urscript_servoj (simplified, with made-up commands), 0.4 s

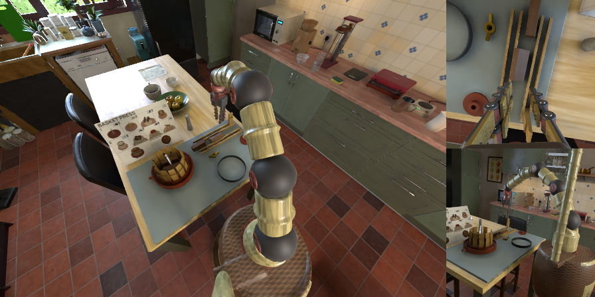R joints 4 35 16 70 1 60 -124, 739 -46 200, -1 1 -100, 87 49 0, 30. Torso joints 356. Base. Camera 48 168 911, 53 -19 -83, -33 -94 0
servoj([0.0713, 0.6108, 0.2752, 1.2137, 0.0121, 1.0470, -2.1605])
rq_move(197)
set_torso([0.356])
set_base([0.000, 0.000, 0.0000])

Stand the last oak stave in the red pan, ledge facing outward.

servoj([0.1720, 0.8238, 0.1849, 0.9650, 0.0022, 1.1607, -2.0753])
